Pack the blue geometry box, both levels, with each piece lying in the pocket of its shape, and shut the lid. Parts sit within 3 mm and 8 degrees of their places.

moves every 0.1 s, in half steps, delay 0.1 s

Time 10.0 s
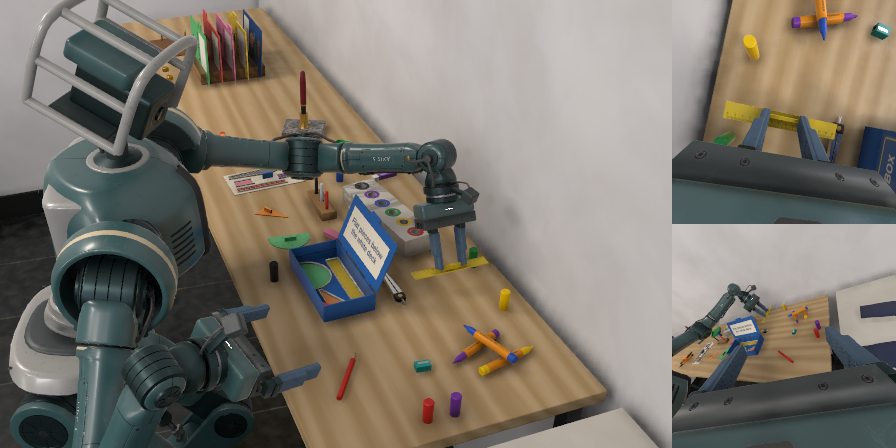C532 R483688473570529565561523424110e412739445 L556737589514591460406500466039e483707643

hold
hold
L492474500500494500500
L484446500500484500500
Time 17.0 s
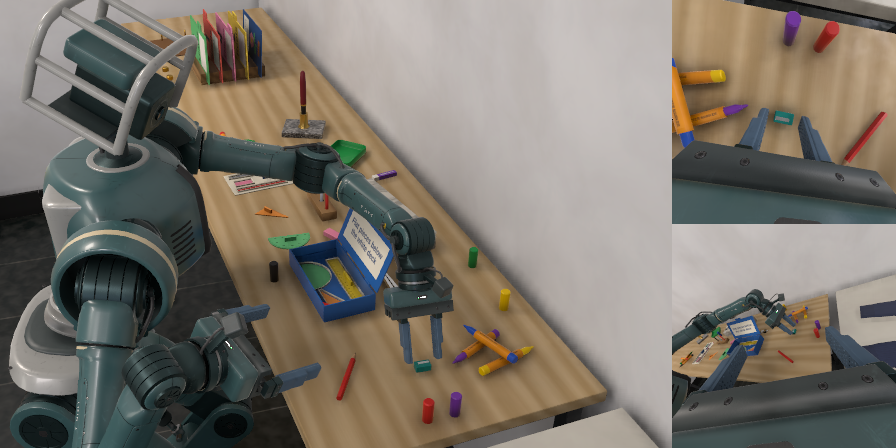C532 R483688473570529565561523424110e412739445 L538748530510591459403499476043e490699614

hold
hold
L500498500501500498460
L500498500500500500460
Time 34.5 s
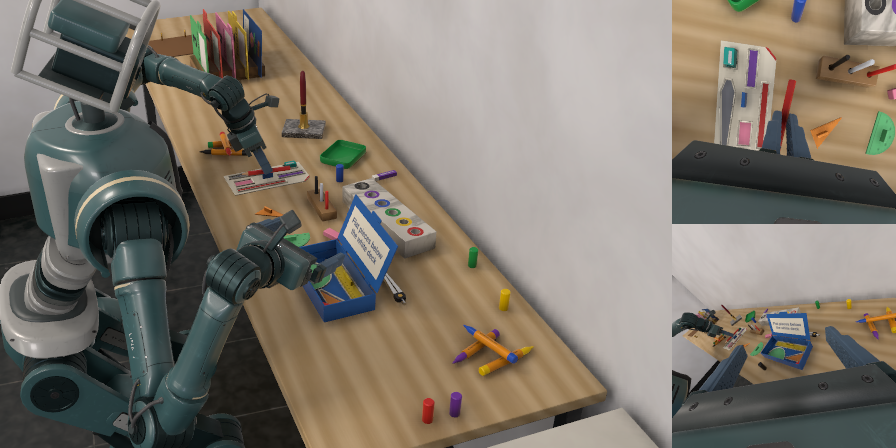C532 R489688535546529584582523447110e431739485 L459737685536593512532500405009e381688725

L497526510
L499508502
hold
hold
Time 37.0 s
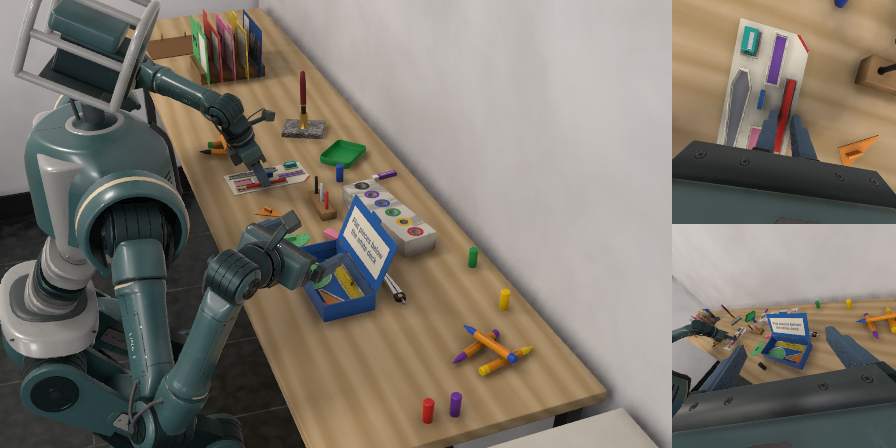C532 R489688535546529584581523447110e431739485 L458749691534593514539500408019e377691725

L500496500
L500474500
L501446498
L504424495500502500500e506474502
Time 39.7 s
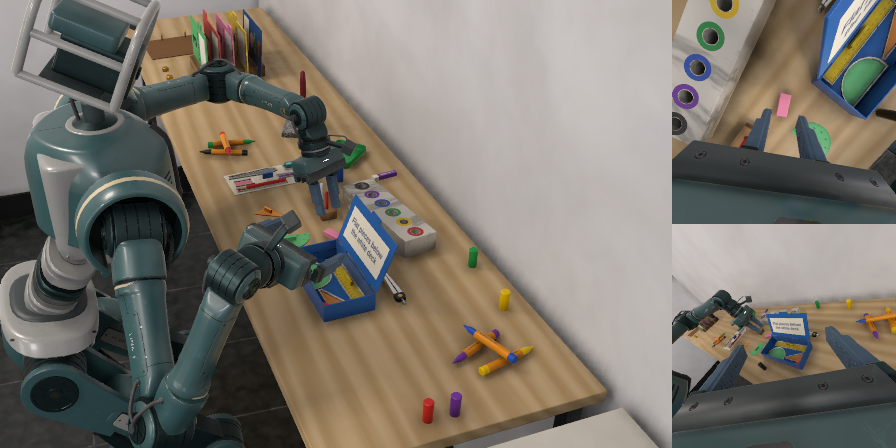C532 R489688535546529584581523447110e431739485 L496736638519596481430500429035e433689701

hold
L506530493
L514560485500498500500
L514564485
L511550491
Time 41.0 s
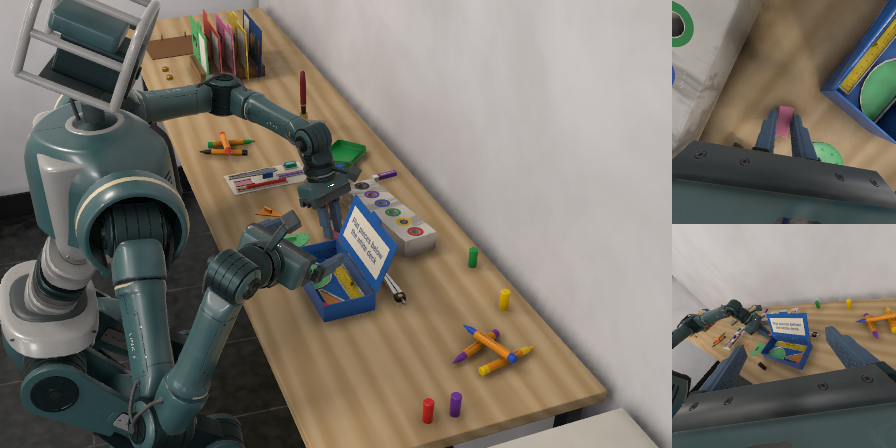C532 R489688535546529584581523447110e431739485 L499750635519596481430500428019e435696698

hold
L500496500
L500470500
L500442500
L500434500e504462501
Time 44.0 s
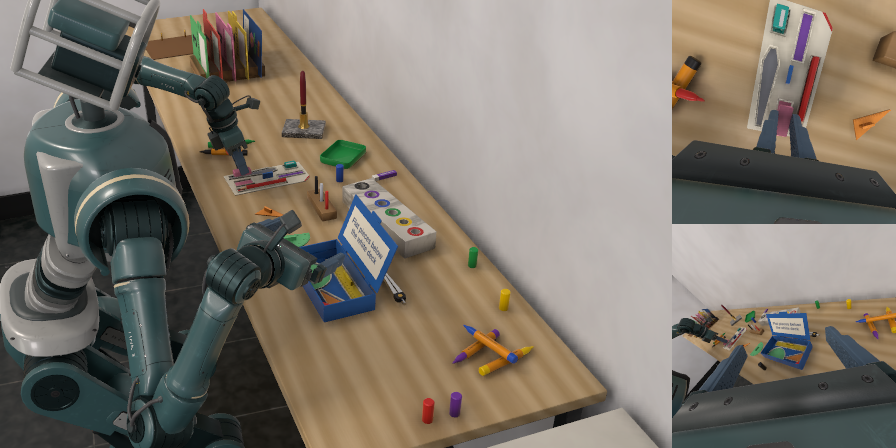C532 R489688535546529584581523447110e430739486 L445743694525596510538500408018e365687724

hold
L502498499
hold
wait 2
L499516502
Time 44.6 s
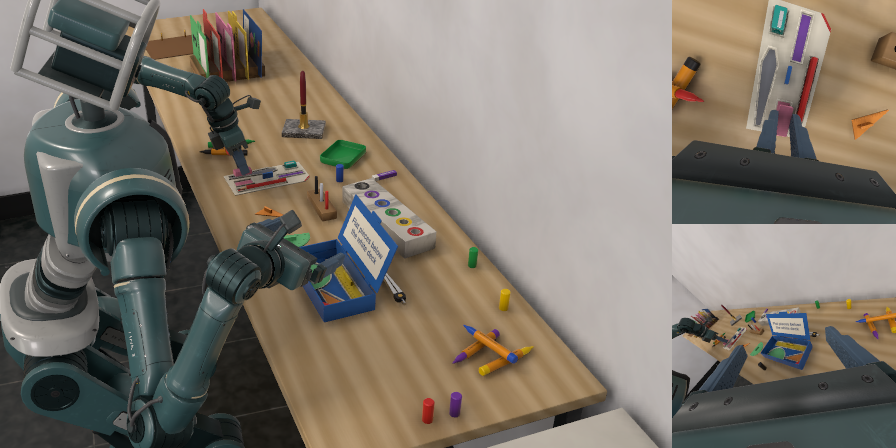C532 R489688535546529584581523447110e430739486 L445743694525596510538500408018e365687724

L499528502
L499528502
L499524502
L500518500
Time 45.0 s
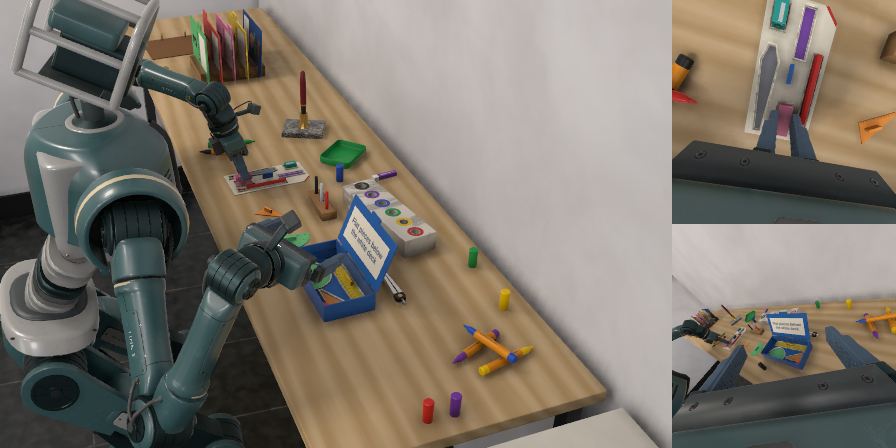C532 R489688535546529584581523447110e430739486 L445747694525596510538500408018e365688724

L500514500
hold
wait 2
L500502500
L500498500500500500510
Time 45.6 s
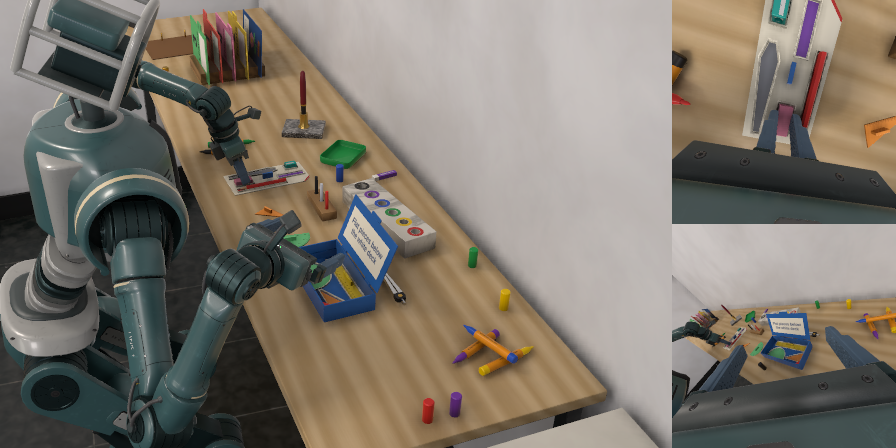C532 R489688534546529584582523447110e430739486 L445749694525596510538500408018e366688724

L500498500500500500508
hold
hold
L500494500
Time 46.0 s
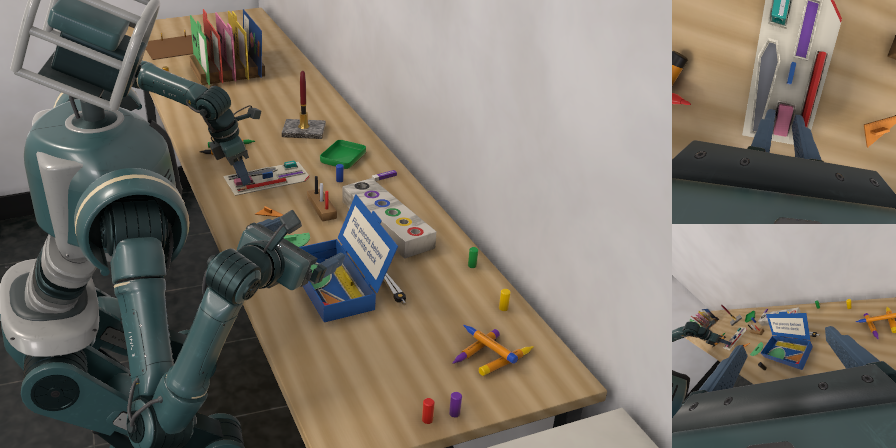C532 R489688535546529584581523447110e430739486 L445749694525596510538500408026e366688724

L502472501
L508448500500500500504
L532434503501500498500
Re501500498 L561434505503498497500e559488506
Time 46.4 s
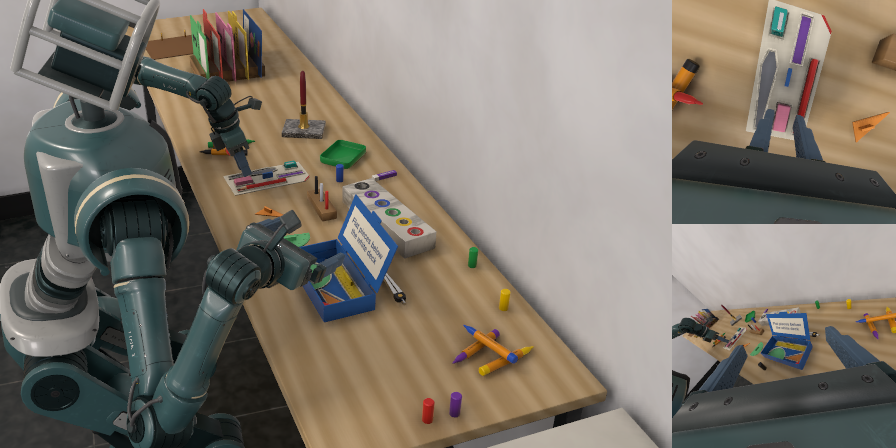C532 R489688535546529584582523447110e430739486 L447741694526596510538500408030e366687724

L592456505504496495500
L614478507505496491500
L621494507505496491500
L623498507503496490500e599500486
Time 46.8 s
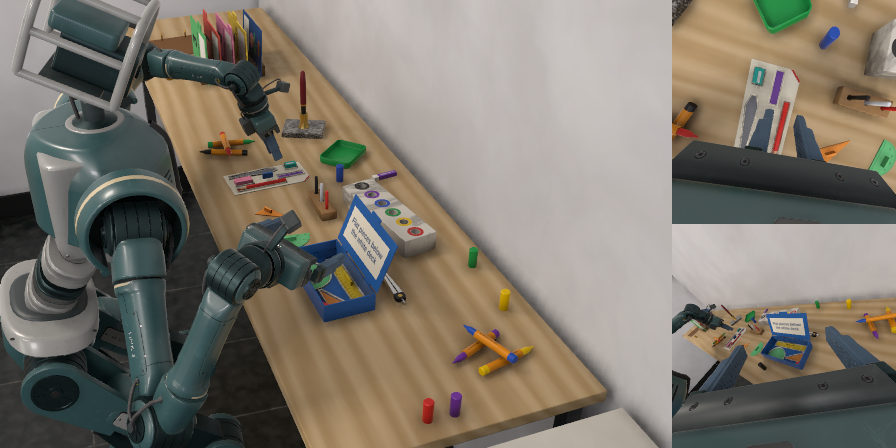C532 R489688535546529584581523447110e430739485 L468733696530594513540500409030e383686725

L623500507503496490500
L624502508505496489500
L624506508505496489500
L623508507505496491500
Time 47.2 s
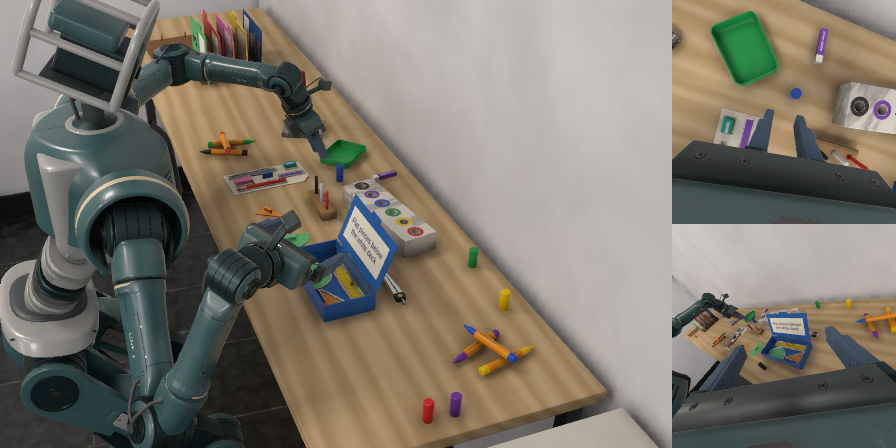C532 R489688535546529584581523447110e431739485 L495733697535592517543500410030e405686720

L616512508505498491500
L608514507505498491500
L581512506504498493500
L555510505504498495500
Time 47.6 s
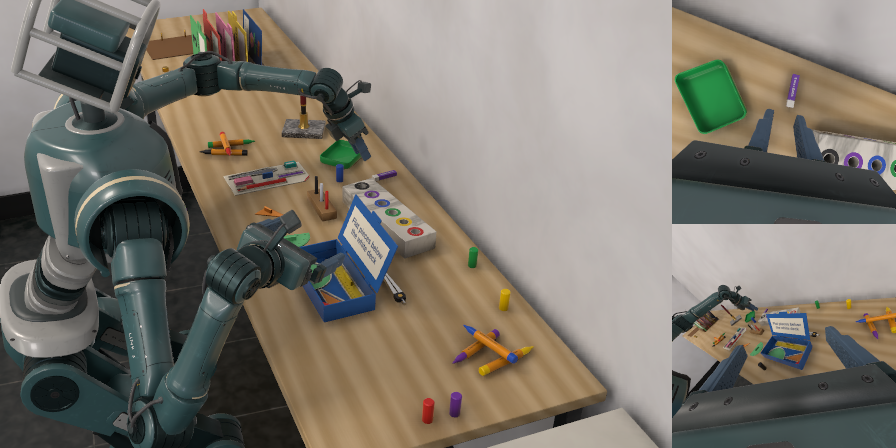C532 R489688535546529584581523447110e431739485 L519735698540590520545500411030e423688710

L526508503
L508504502
L501500502501500498500
L500500500
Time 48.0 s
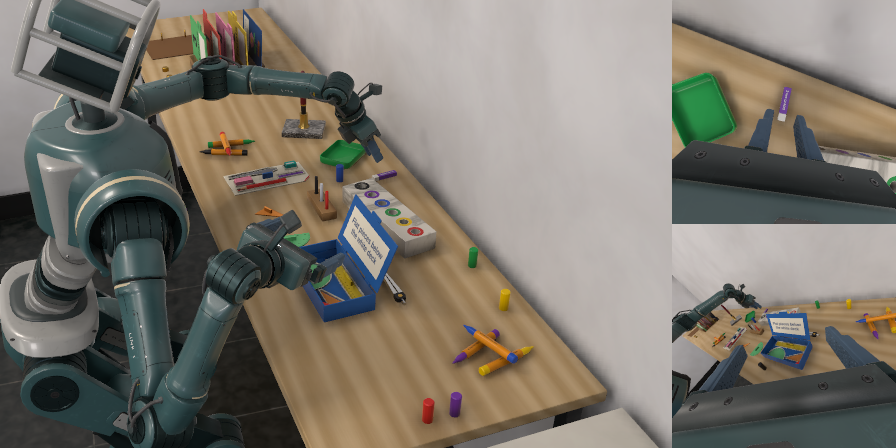C532 R489688535546529584581523447110e431739485 L524736699541589521546500411030e429689705

L502504501
L509518505
L518536509
L526550511
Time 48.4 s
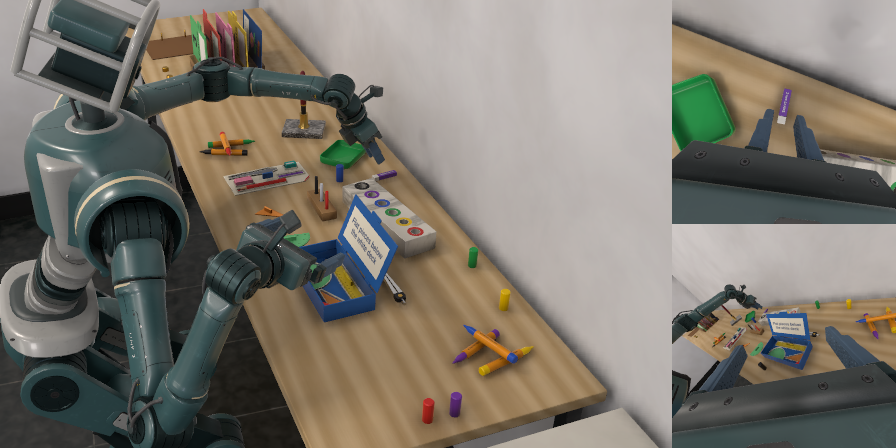C532 R489688535546529584581523447110e431739485 L525738700542588521546500411030e429690705

L528554512
L521544508
L511532505
L505516504
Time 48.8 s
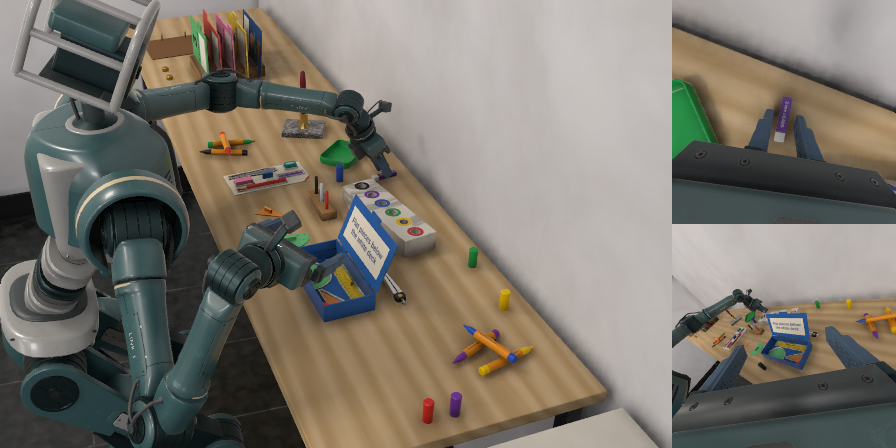C532 R489688535546529584581523447110e431739485 L530749702541589521546500411030e433695700

hold
hold
L498500499500500500471
hold
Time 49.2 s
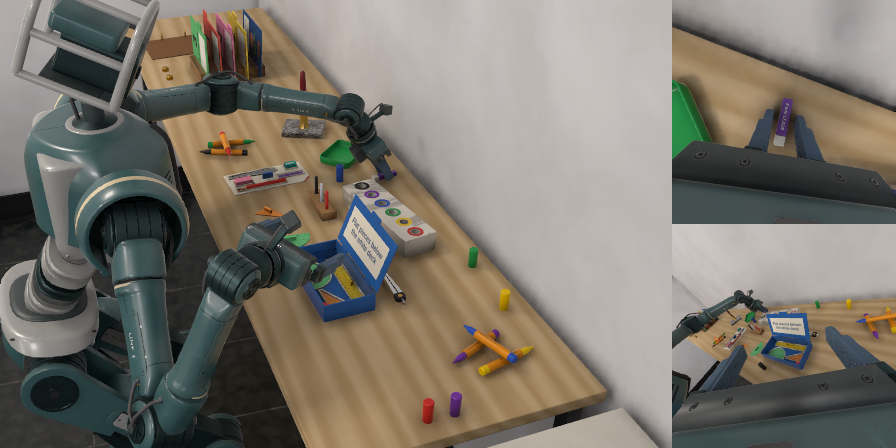C532 R489688535546529584581523447110e431739485 L531750702542588521546500411030e434696700

L500500500
hold
hold
hold
L500494500
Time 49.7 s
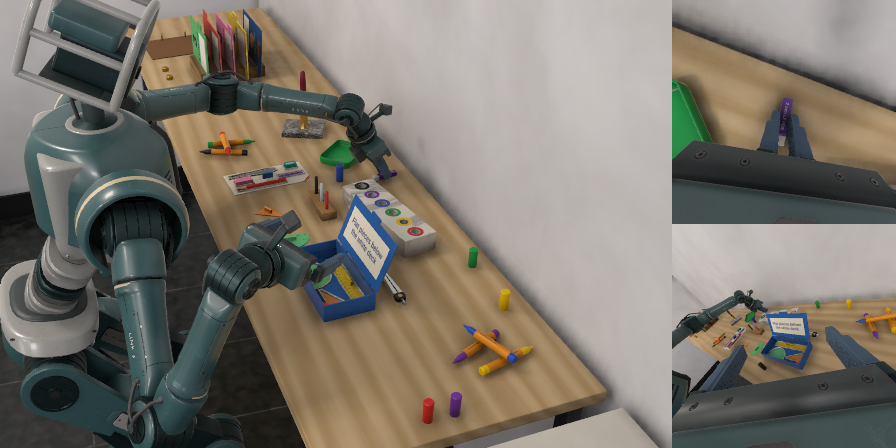C532 R489688535546529584581523447110e431739485 L531750702542588521546500411013e434696700

L500468500
L500442500
L500436500
L500448500
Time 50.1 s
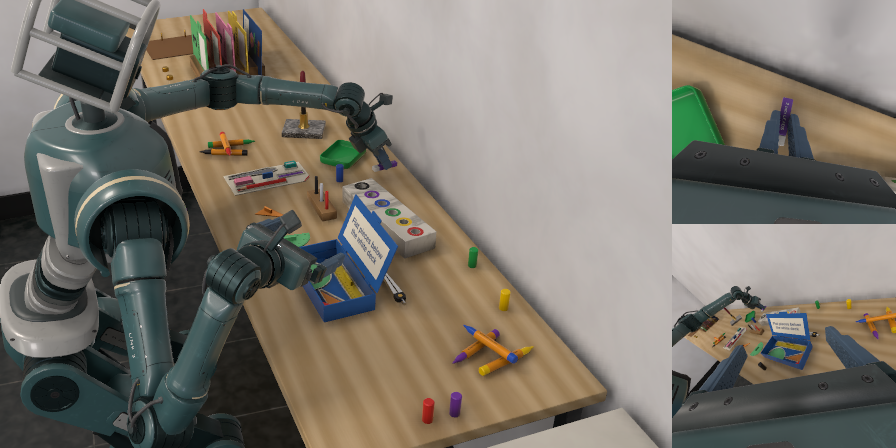C532 R489688535546529584582523447110e431739485 L531742702542588521546500411013e434693700

L500470500
L500490500
hold
hold
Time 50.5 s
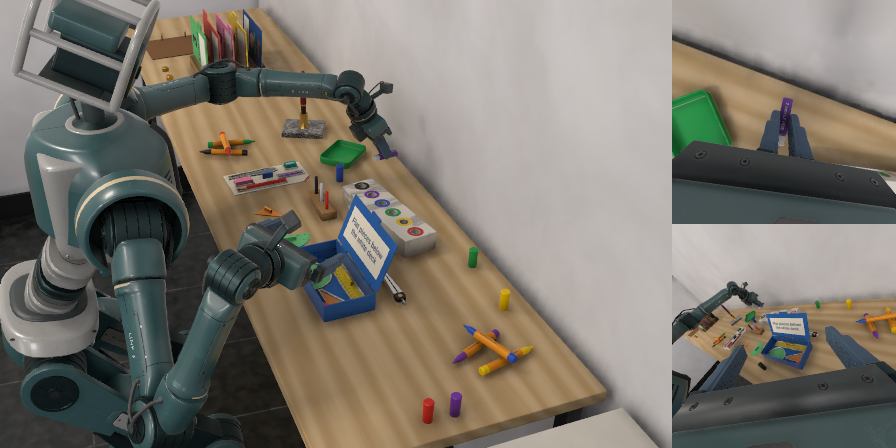C532 R489688535546529584581523447110e431739485 L531736702541588521546500411013e434690701

L475494499e480490521
L446488501500502500500
L413486505500504500500
L395488506500506500500
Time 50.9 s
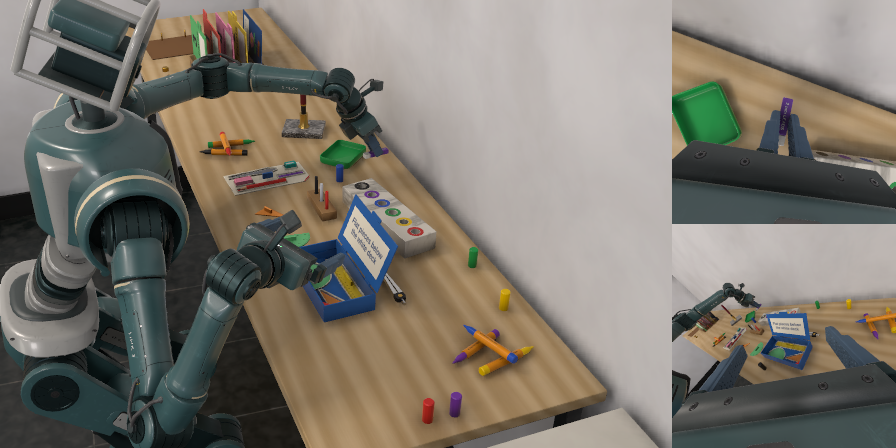C532 R489688535546529584582523447110e430739485 L523734702542588521545500411013e429688706

L382490505499506502500
L379496504498506501500
L378502505498504501500
L380510506499504502500
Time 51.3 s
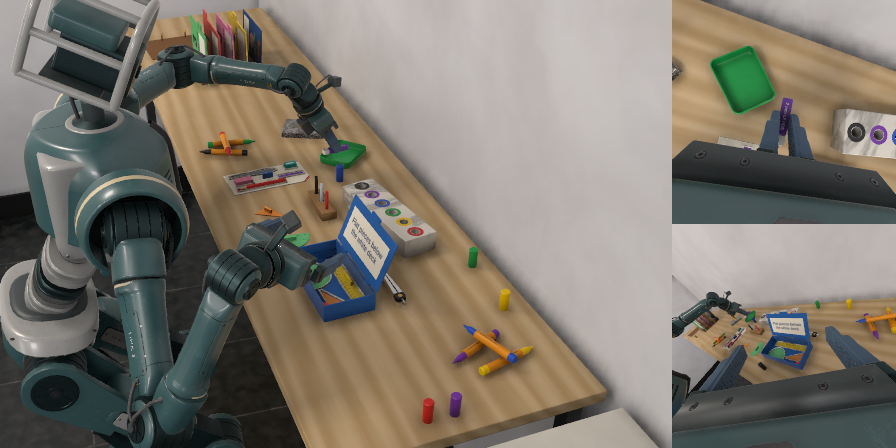C532 R489688535546529584582523447110e430739485 L497733703543588519541500409013e407688719

L389522504499506502500
L403534504
L439540504499502502500
L473540501
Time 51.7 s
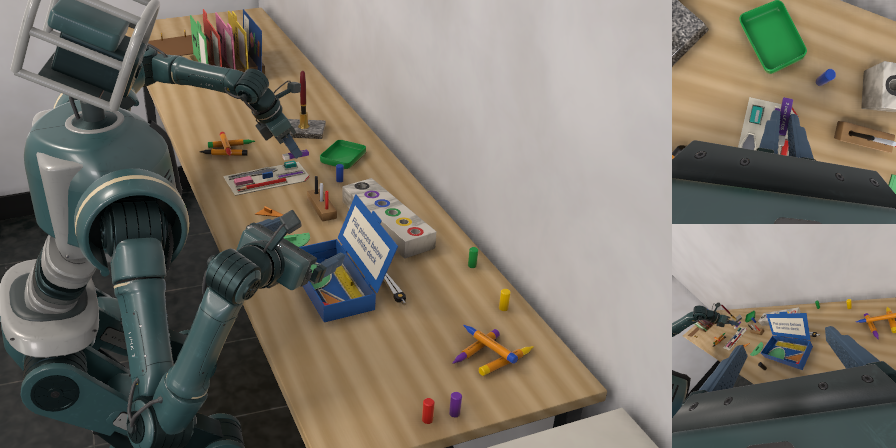C532 R489688535546529584582523447110e430739485 L475738704543588518539500408013e384689724

L492526500
hold
hold
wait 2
L501514502
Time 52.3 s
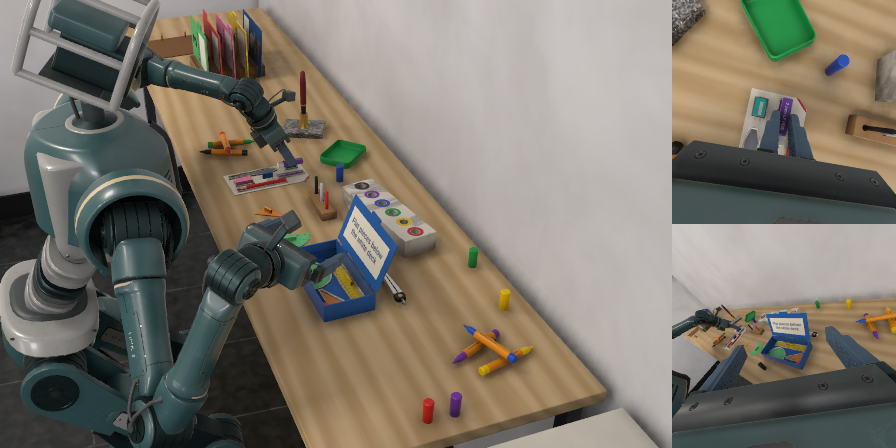C532 R489688535546529584581523447110e430739485 L473742704543589518538500408013e381690724

L501528502
L501528502
L500520500
L500516500
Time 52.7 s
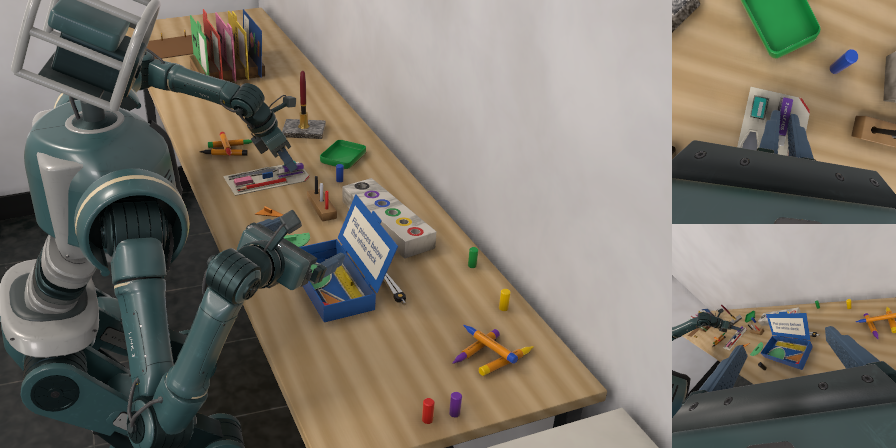C532 R489688535546529584581523447110e430739485 L473747705543589518538500408013e381691724

L500512500
L500506500
hold
hold
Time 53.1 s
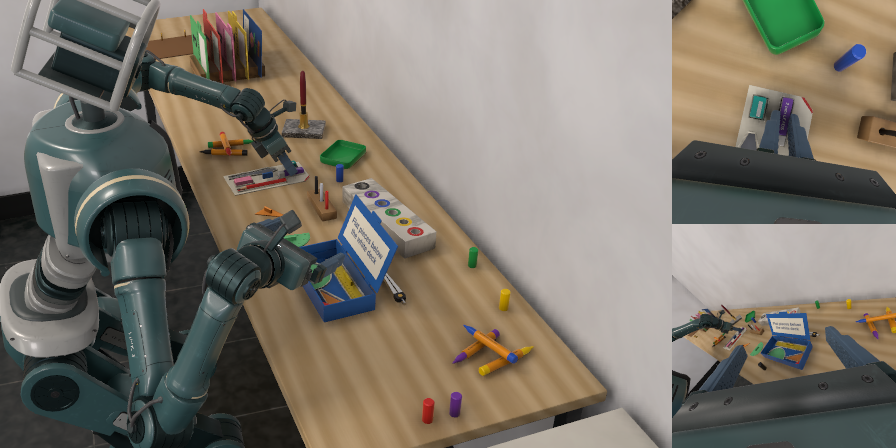C532 R489688535546529584581523447110e430739485 L473749705543588518538500408013e381692724

hold
L500502500
L498502499
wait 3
R515518514498492501460
R533536530493480502460 L500500500500500500510
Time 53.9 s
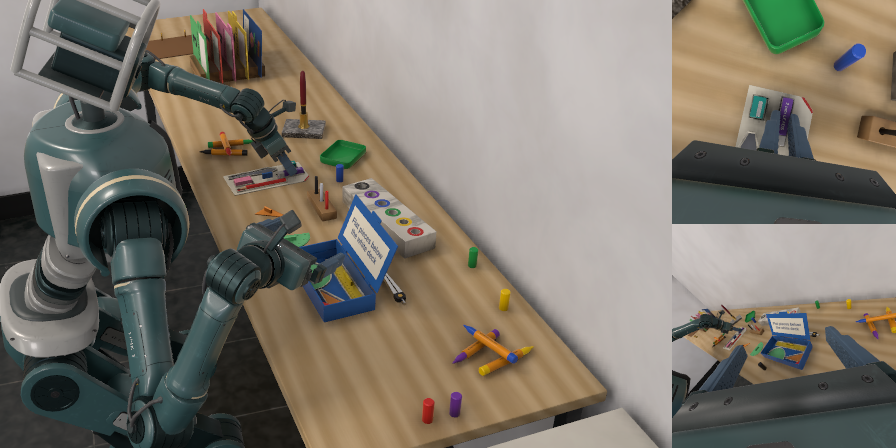C532 R489688535546529584581523447110e430739485 L473749705543588518538500408013e381692724

R549554541489470503460 L500500500500500500507
R557566547486466504460 L500494500e499488502
R561572550484464504460 L501466502e498486501
R561572548483462501460e562464492 L499438510500500500494e489482501
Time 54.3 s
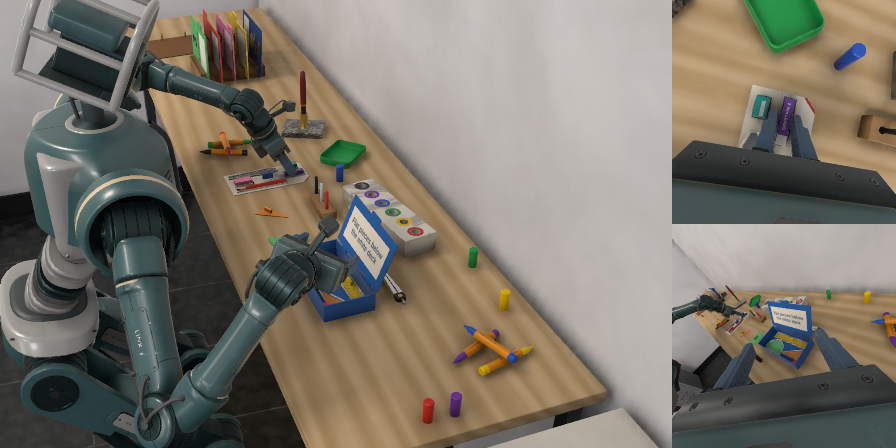C532 R498699543527536589590522463079e436736484 L473749704543588518538500408020e381691724

R560570544482462497467e570462501 L484440541
R559568541481462495500e575464513 L473456574499500502500
R558564539481462493500e579470528 L473476575
R560564538482464491500e583480546 L479490559
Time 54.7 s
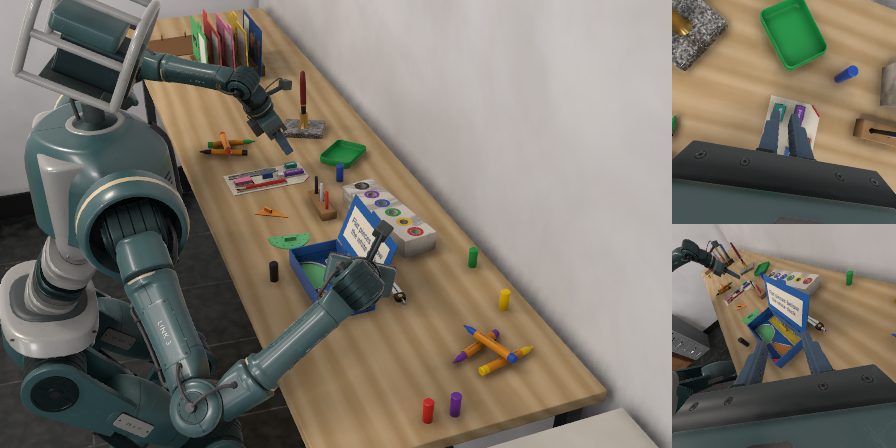C532 R511714554501548588598518489043e451728484 L470737713543589518538500408014e375687725

R565562537483464487500e584488563 L489498532
R565556537483464485500
R564552539484464483500 L500500500
R560546538486466482500 L500500500
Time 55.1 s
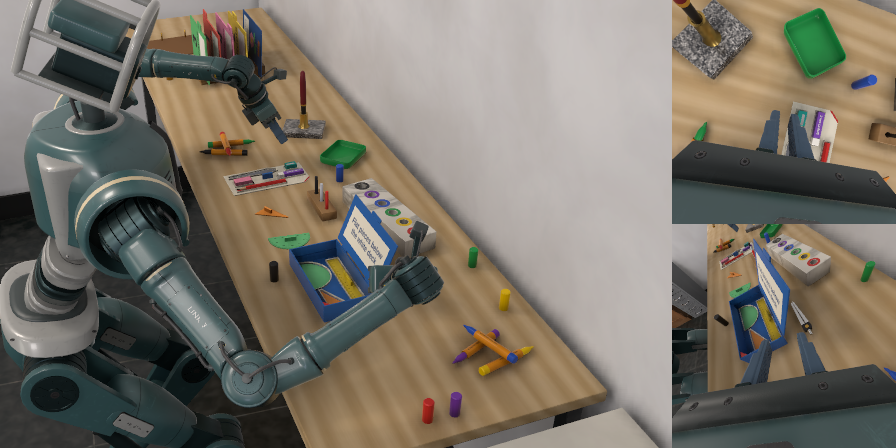C532 R525728562482560578598510516037e469724497 L467736721543589517538500408014e370686724

R546532529490474483500
R531520521493482488500
R516510511
R505504504499498498500
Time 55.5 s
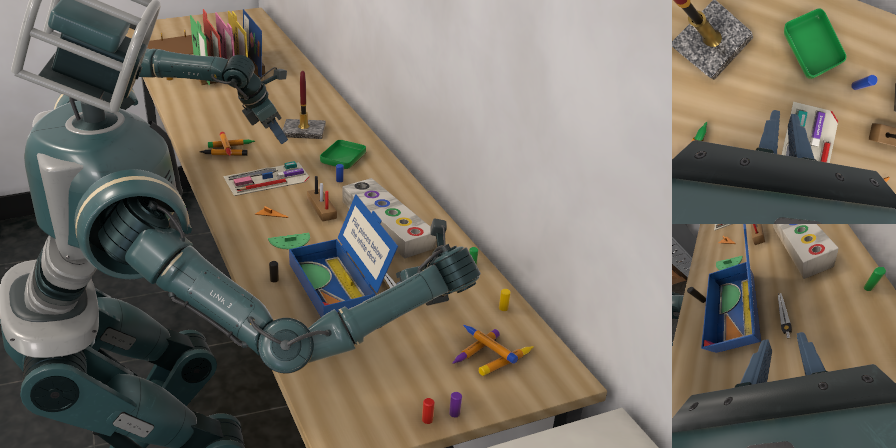C532 R535735568473568569593501536037e480720510 L467736721542589518538500408014e370686724

hold
hold
R493516519
R483534539
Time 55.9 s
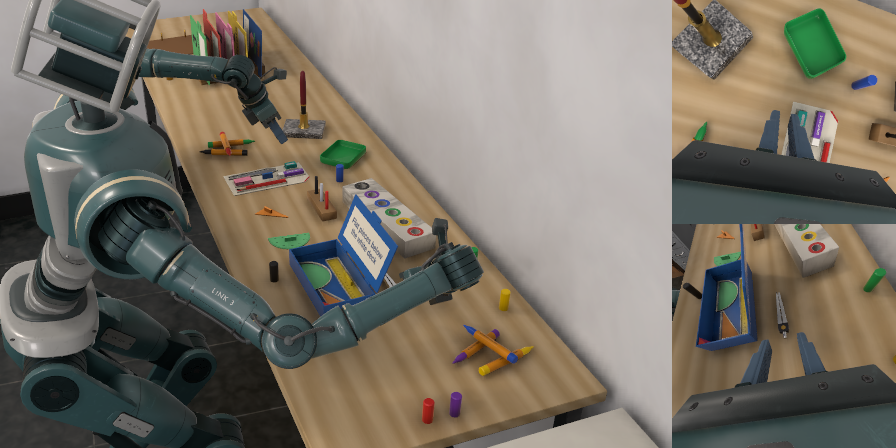C532 R535736569473568568593500536037e480719510 L467736721542589518538500408014e370686724

R475548551
R475550553
R482544543
R490530528
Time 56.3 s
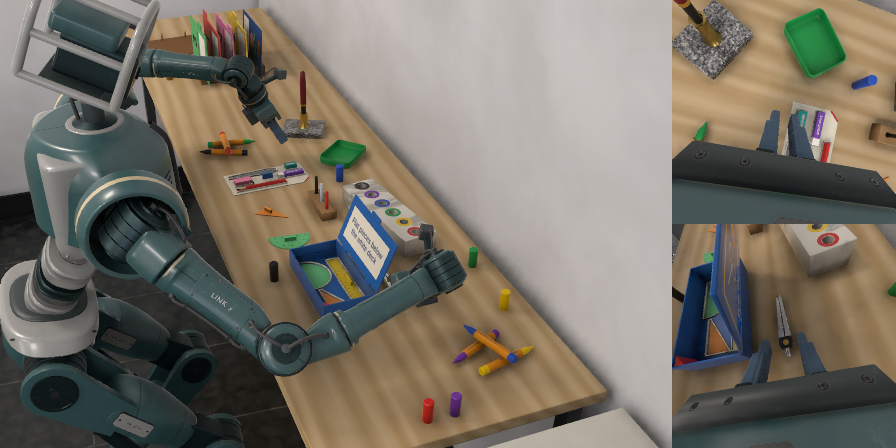C532 R530746580473569568593500537037e478725512 L467736721542589518538500408014e370686724

R494516513
hold
hold
R500500500500502500463
R500500500
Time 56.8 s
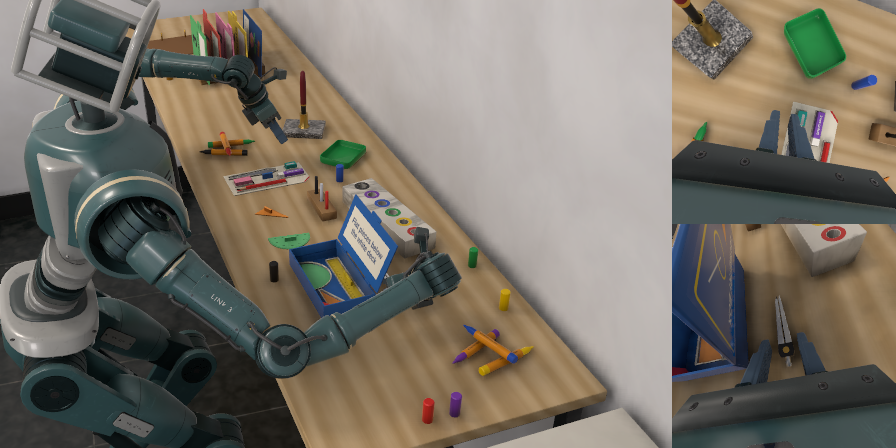C532 R529749583473568568593500536037e477728514 L467736721542589518538500408014e370686724

hold
hold
hold
hold
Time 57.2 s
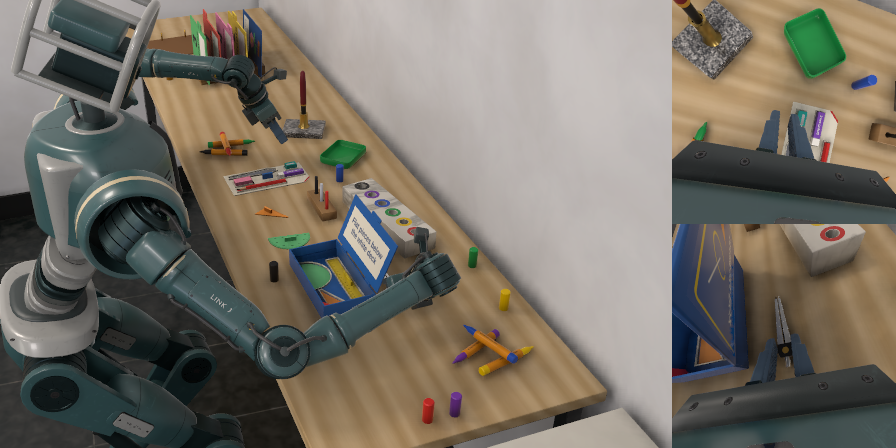C532 R529749583474568568593500536020e476728513 L467736721542589518538500408014e370686724

R501496498
R504480487
R509462474
R517452461
R520448452e513474491
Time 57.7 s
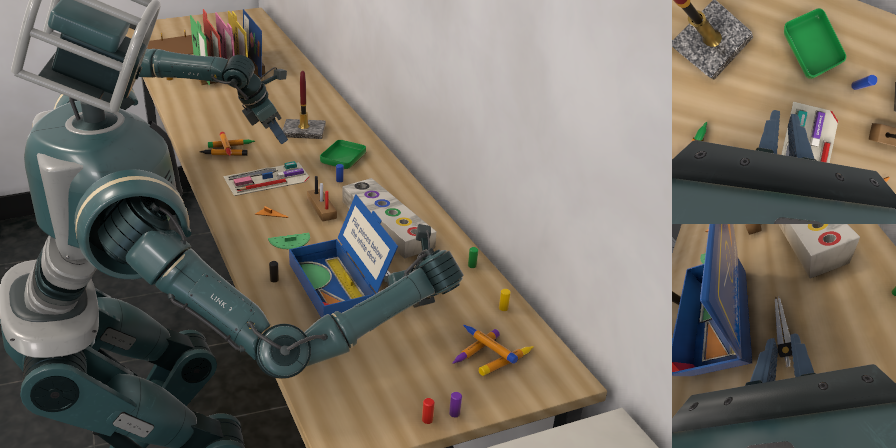C532 R530745580474569568593500536020e477726512 L467736721542589518538500408014e370686724

R516458457
R511472470
R506484485
hold
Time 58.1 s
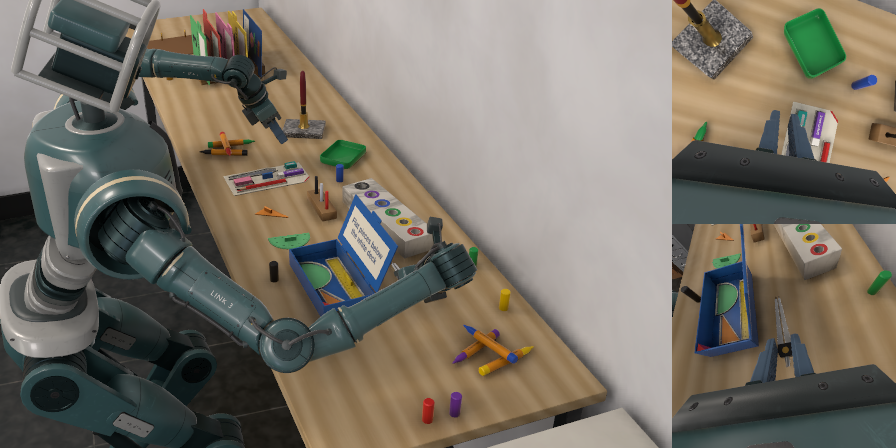C532 R534736571474568568593500536020e479721510 L467736721542589518538500408014e370686724

R500500500
hold
R501498504
R500482523500498500500e509486505
R499464548e519478516
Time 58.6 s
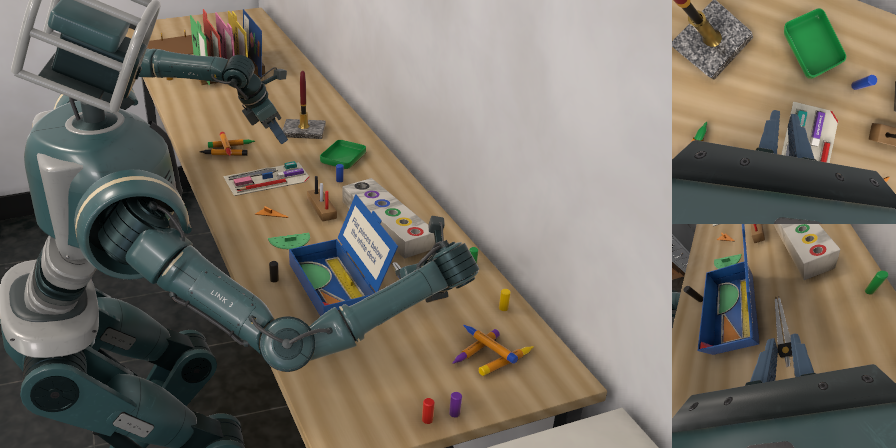C532 R534735570474568568593500536020e480720510 L467736721542589518538500408014e370686724

R497444570502496501500
R496428588502496501500
R496422596500496500500
R496422596500496500500
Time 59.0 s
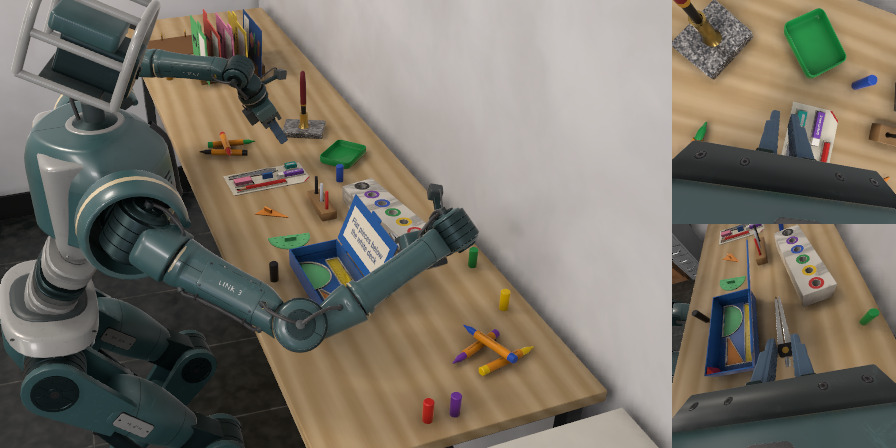C532 R534723585472568568592500538020e485715518 L467736721542589518538500408014e370687724

R489426599502496501500
R478430602502496501500
R463440602502494501500
R447452600500492500500
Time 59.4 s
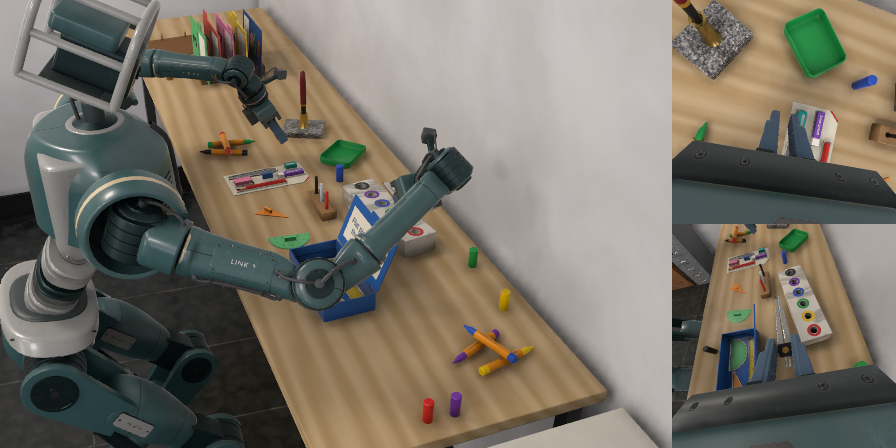C532 R531707606470568566591500541020e492706533 L467736721542589518538500408014e370687724

R430466595500492500500
R417478589502492501500e494512550
R405494579502492501500e490526543
R396508569502492501500e486536534
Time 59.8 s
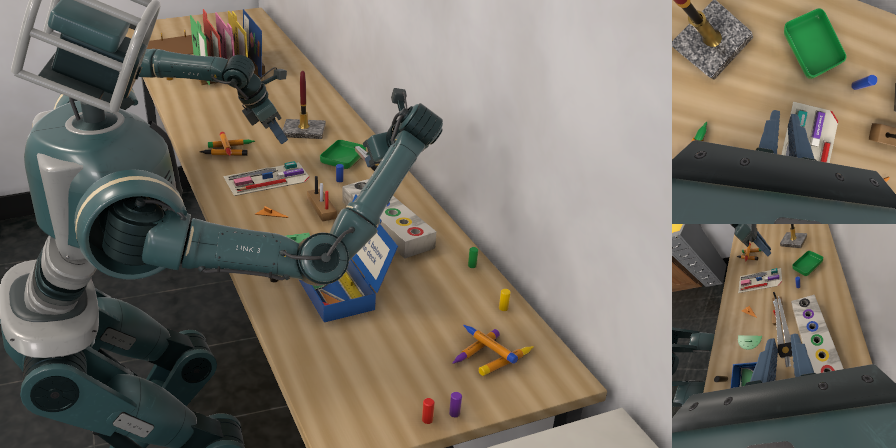C532 R516699627466569564588500547020e492704546 L467736721542589518538500408014e370686724

R389524554502492501500
R389538540499492502500
R390552523499492502500
R390562507500492500500
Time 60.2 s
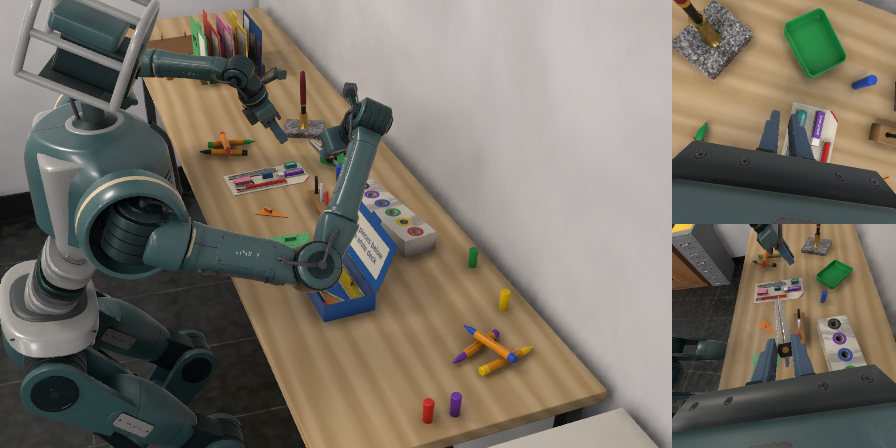C532 R493704640463569562586500551020e489713551 L467736721542589518538500408014e370686724

R396570492500494500500
R401576483499494502500e462572471
R404580479
R406580480500496500500
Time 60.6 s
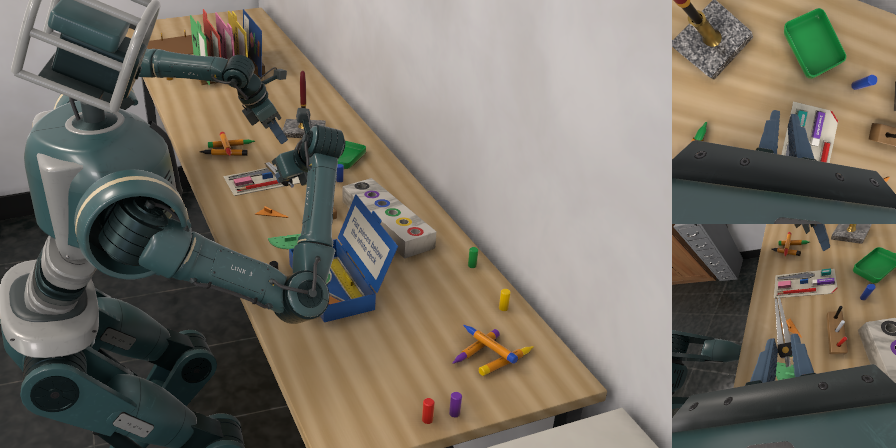C532 R470719639460569561583500555020e482727546 L467736721542589517538500408014e370687724

R416580481500496500500
R432580483499496502500
R460580489
R504494495502500499500 L504494493 B500500500
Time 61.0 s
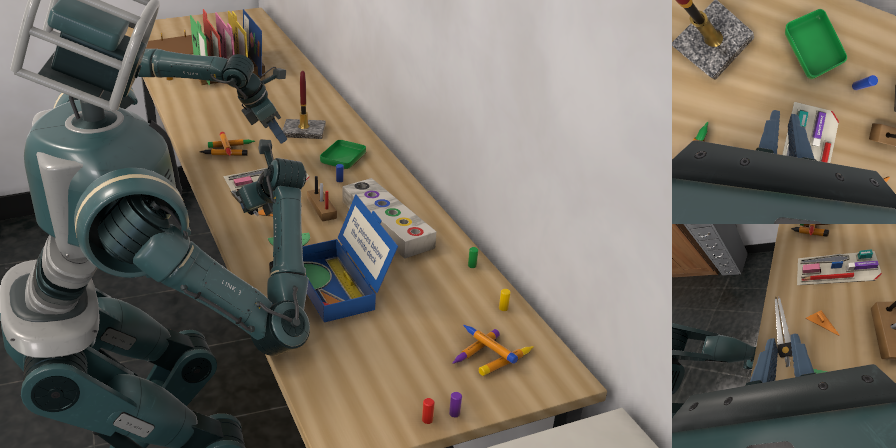C532 R453734637460569560582498557020e474738539 L467736722543589517538499408014e370686724

hold
hold
hold
hold
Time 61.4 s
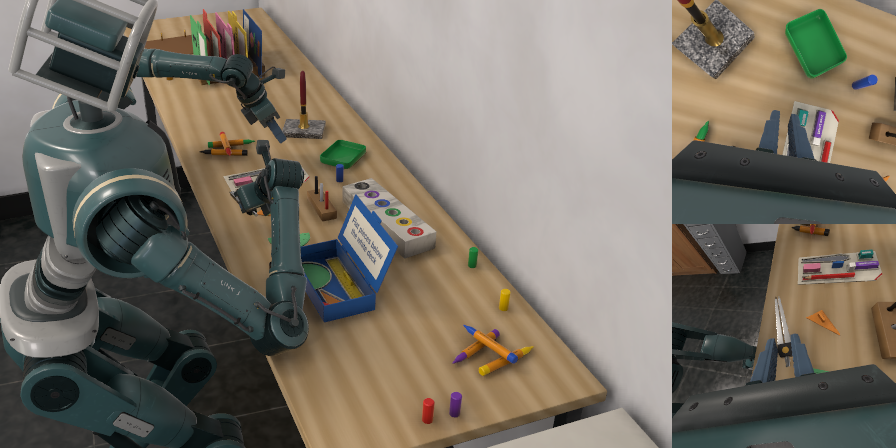C532 R453733636461569561582497557020e474738539 L466735721543589517538500408014e370686724

hold
Re508490494
Re513484489
Re515482490
R498498501
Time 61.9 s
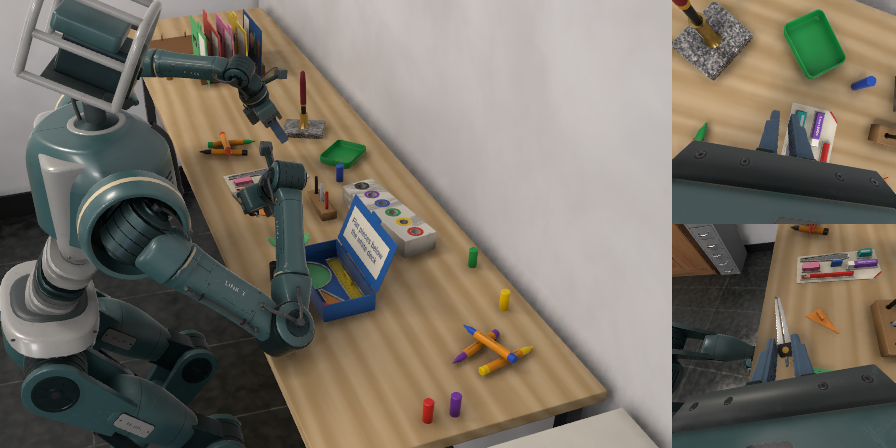C532 R454733636460569561582497557020e476736538 L467735721542589518538500408014e370687724

hold
hold
hold
R500500500
Re520474487
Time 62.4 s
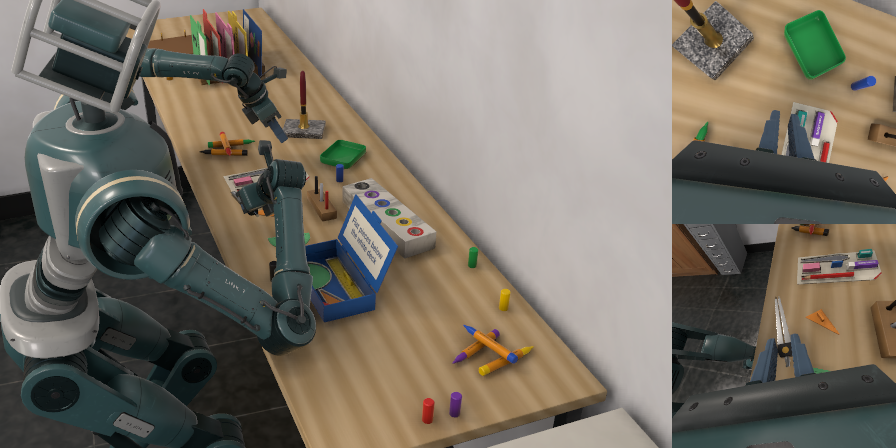C532 R454733636460569561582497557020e477735538 L467735721542589518538500408014e370687724

R498500499e539446473
Re542434470
Re538430475
R500498500e535430479
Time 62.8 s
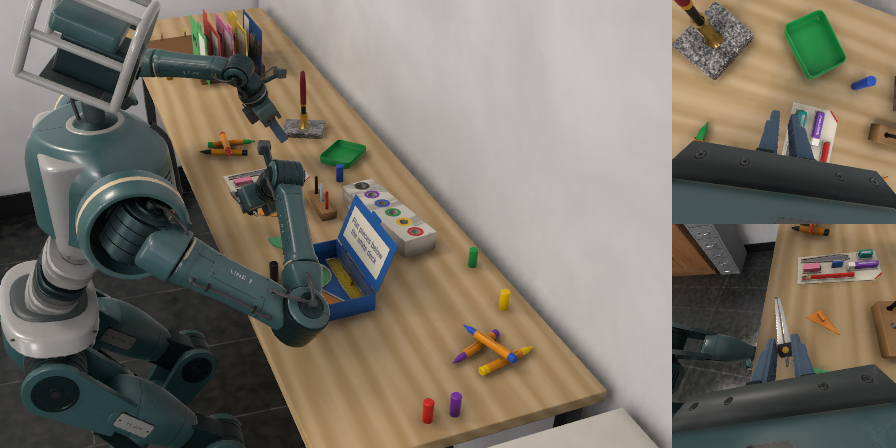C532 R454733636461569561582497557020e483725534 L467735721542589518538500408014e370687724

Re530430483
R498500499e525430486
R498500499499498502500e522430489
Re519430493
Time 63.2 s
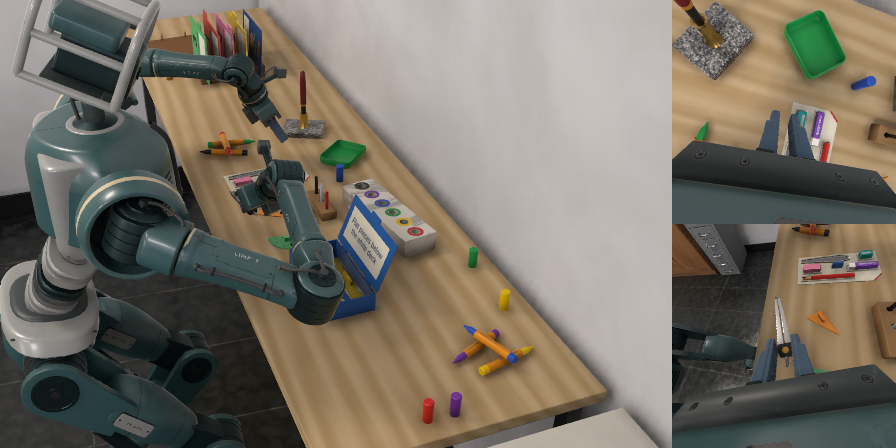C532 R454733636461569561582497557020e490710530 L467735721542589518538500408014e370687724

R499500502e517424499 L500502500
Re512430501
hold
hold
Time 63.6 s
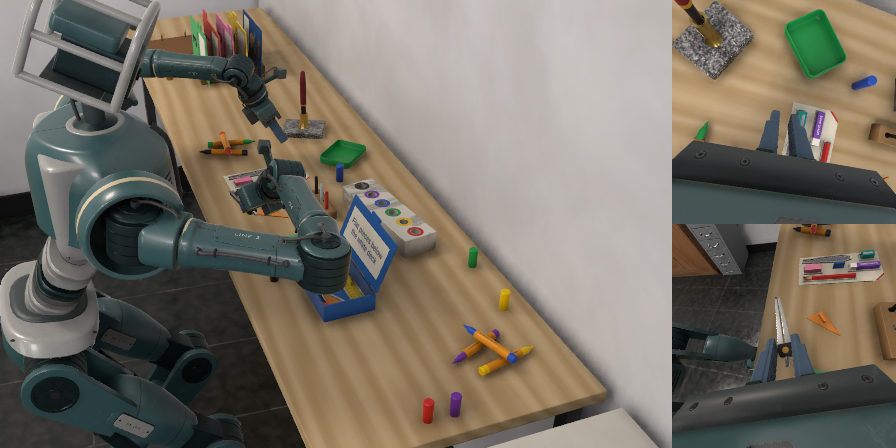C532 R454733636460569561582497557020e494694529 L467735721542589518538500408014e370687724

hold
hold
R485522494499500502500e499508496
R472546490498500506500e498516499
